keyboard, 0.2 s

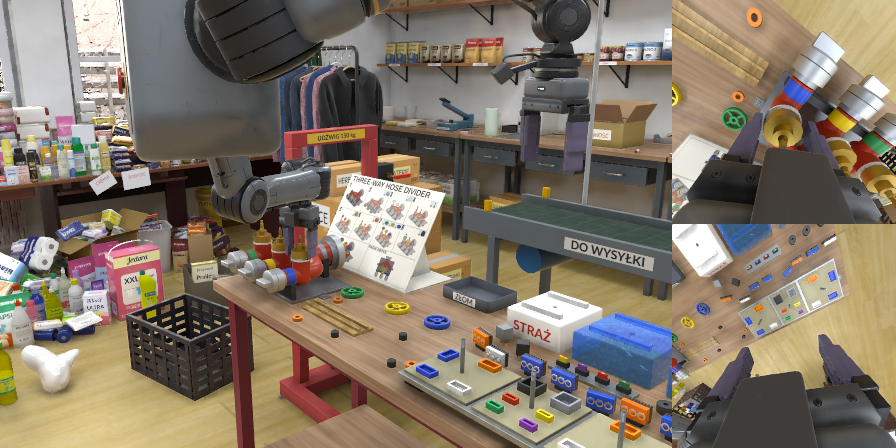R 333 154 966, 0 100 0, 34 0 -94, 94. L -100 480 1551, 0 100 0, -86 0 52, 60. Base. Camera 606, 0 25 97, 100 2 0

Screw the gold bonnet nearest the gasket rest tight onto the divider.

L> q18
